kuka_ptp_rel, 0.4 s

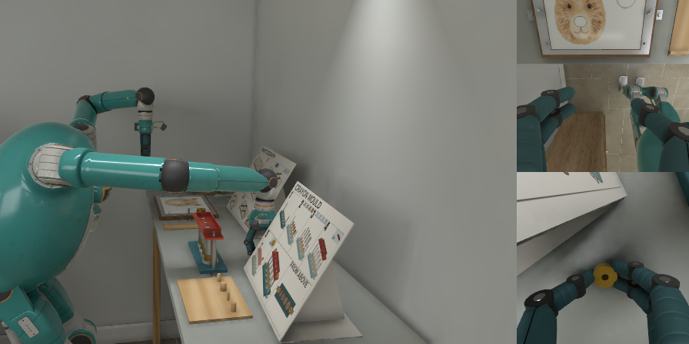R joints 103 50 -81 56 -84 82 59, 651 -242 841, 0 1 -100, -86 51 0, 19, tips 0 -18 144, 12 18 146, -12 18 146. L joints 114 119 -66 133 -60 98 -47, 303 360 1045, 0 0 -100, 0 -100 0, 70, tips 0 44 146, 12 -43 147, -12 -43 147. Torso joints 414. Camera 304 -1698 1392, 21 96 -19, 98 -21 4

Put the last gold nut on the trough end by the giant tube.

R: PTP_REL {A1 6.79, A2 5.76, A3 -0.21, A4 6.68, A5 3.30, A6 6.20, A7 -7.03}
R: GRIP(4.2)
L: PTP_REL {A1 0.06, A2 -0.05, A3 0.08, A4 0.00, A5 0.05, A6 0.07, A7 0.09}
